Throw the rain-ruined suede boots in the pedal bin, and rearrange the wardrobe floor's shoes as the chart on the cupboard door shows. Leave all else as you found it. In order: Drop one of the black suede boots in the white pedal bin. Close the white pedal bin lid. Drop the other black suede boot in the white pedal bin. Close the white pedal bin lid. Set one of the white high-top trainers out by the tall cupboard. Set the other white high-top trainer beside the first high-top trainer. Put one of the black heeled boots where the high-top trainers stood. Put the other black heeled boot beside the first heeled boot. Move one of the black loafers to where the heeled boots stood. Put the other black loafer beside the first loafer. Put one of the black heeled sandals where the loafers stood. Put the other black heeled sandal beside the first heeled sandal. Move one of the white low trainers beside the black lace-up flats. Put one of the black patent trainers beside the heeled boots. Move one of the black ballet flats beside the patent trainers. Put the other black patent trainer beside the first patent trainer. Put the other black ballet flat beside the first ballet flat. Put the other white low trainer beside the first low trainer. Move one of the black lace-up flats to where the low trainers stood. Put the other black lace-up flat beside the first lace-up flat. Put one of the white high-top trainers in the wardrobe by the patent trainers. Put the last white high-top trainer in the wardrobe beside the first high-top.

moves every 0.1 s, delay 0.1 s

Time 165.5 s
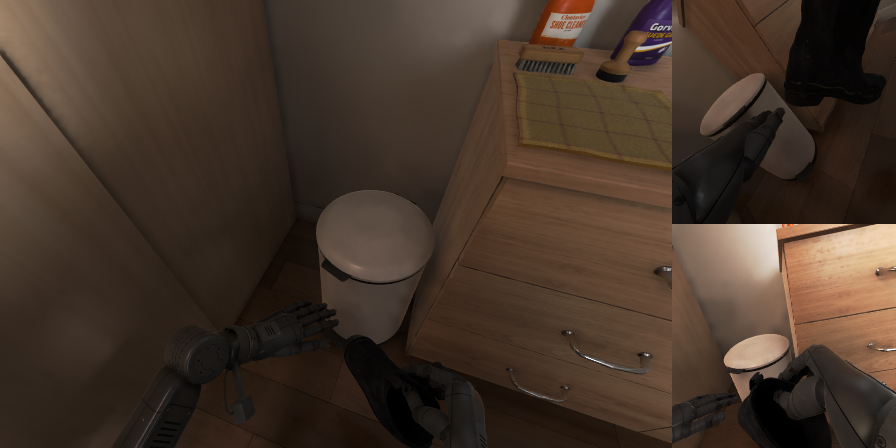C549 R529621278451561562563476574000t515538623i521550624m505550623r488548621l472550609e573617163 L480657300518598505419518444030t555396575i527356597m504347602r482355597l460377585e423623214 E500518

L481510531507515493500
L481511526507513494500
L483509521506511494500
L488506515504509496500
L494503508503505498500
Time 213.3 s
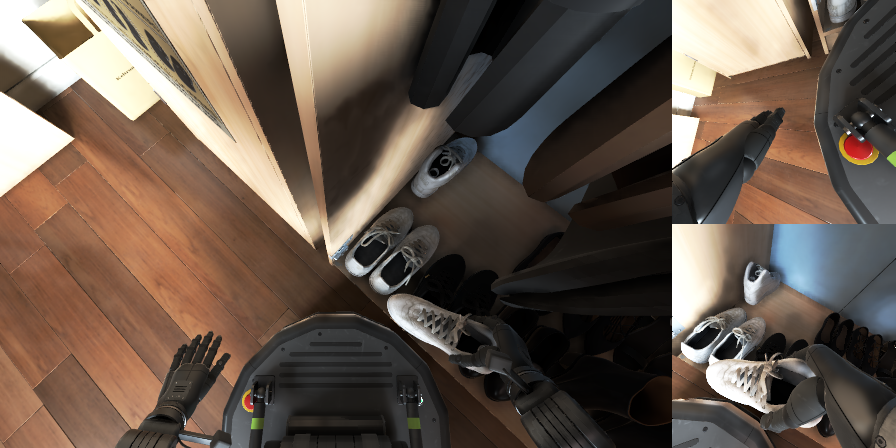C577 R566654227461592494559530575079t519503626i521596627m503597626r487597622l471598606e606566150 L430675199488594467500466406030t555396575i527356597m505346602r482355597l460377585e428569135 E500546

hold
Rt497529500i499482502l500498501 B500501503
B500506511
B501512523
B501518535
B502524547
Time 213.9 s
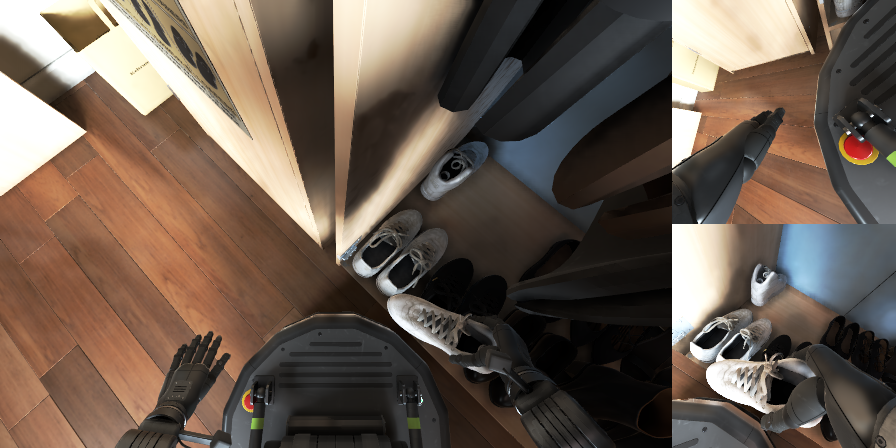C577 R566654227461592494559530575079t518503626i520596627m503597626r487597622l471598606e606566149 L429675199488594467500467406030t555396575i527356597m505346602r482355597l460377585e428569136 E500546

B502529557
B501533565
B501536571
B501539575
B501540579
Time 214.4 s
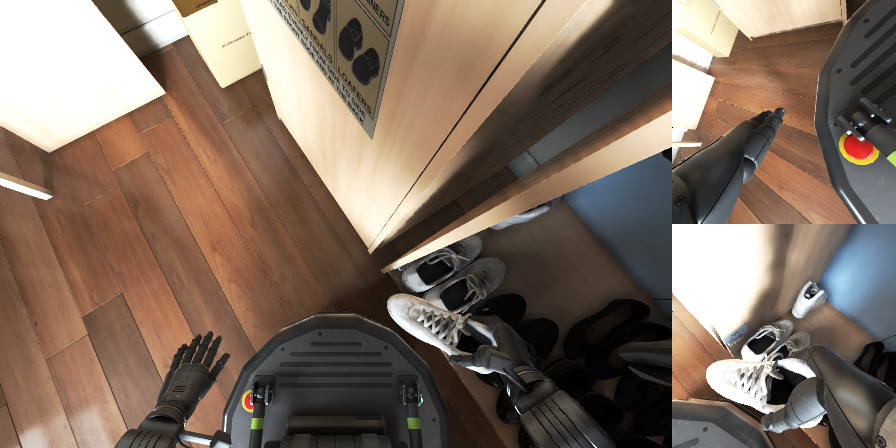C577 R566654227461592493559530575079t518503626i520596627m503597626r487597622l471598606e607567147 L430675199488594467500467406030t555396575i527356597m505346602r482355597l460377585e429569137 E500546

R500498500 B501540579
B501540577
B501538573
B501535569
B501531562
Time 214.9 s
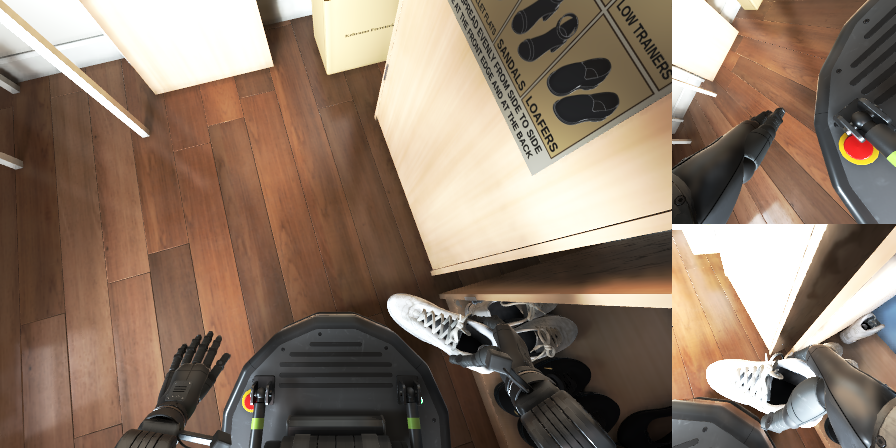C577 R566654226461592493559530575079t518503626i520596627m503597626r487597622l471598606e607566147 L430675199488594467500466406030t555396575i527356597m505346602r482355597l460377585e429569136 E500546

B501526552
B501521542
B501515530
B501509518
hold
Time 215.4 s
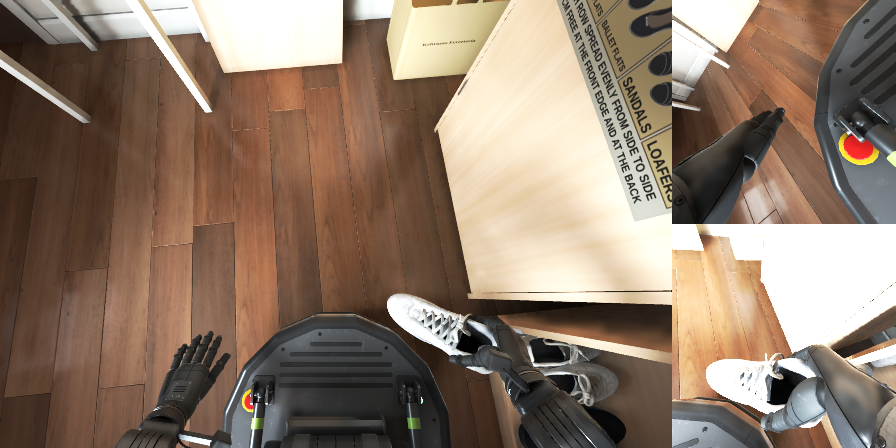C577 R566654227462592493559530575079t518503626i520596627m503597626r487597622l471598606e606566150 L430675199488594467500467406030t555396575i527356597m505346602r482355597l460377585e428569135 E500546

hold
B500500500
hold
R501500501
R505507505500501499500
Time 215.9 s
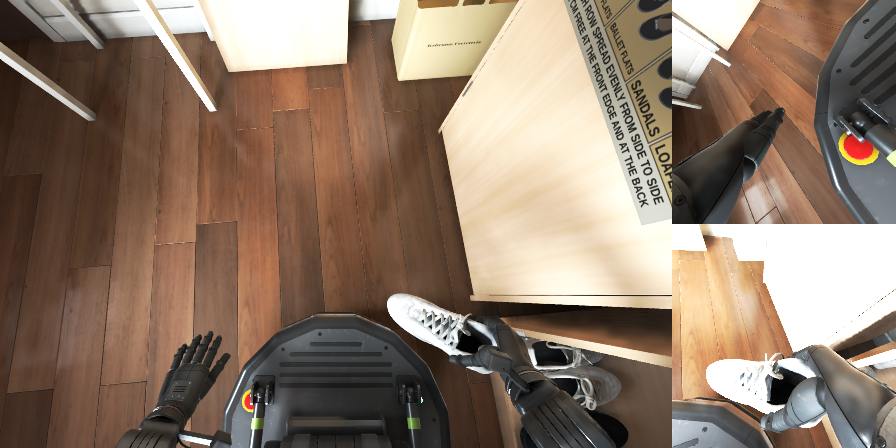C577 R566654227461592493559530575079t518503626i520596627m503597626r487597622l471598606e606566150 L430675199488594467500466406030t555396575i527356597m505346602r482355597l460377585e428569135 E500546

R509515510500502499500
R513522514501503499500
R516528518501504498500
R518533522501505498500
R518535525501506498500t499529500m501486500r502490501l501497501e495531520
